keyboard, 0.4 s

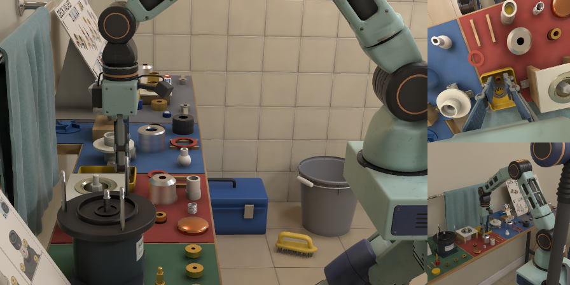R -157 491 1128, 0 100 0, 7 0 -100, 26. Base. Camera 521, 1 36 93, 100 -3 0

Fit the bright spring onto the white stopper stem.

> r18
